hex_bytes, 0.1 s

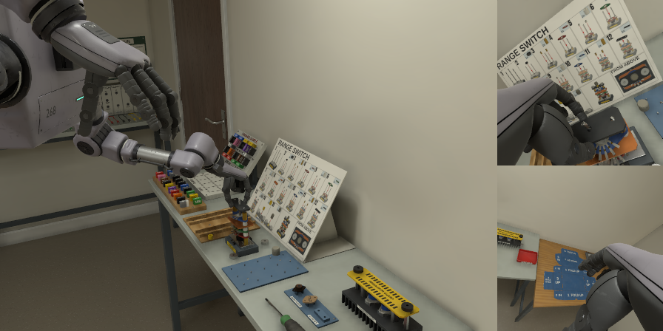R -163 153 598, 0 100 0, 99 0 -11, 96, tips 15 -12 123, 26 105 124, 5 106 125, -16 106 122, -40 102 103. L -60 600 1364, 3 100 -2, -83 1 -56, 17, tips 15 -25 124, 22 -69 125, 5 -45 63, -12 -43 55, -28 -40 51. Base. Camera 752, -1 33 94, 100 4 0

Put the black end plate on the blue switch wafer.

800800800800800800000800800800800800800800800800800800800800800800800800800800800800FA0800800800800800800800800800800800800800800800800800800
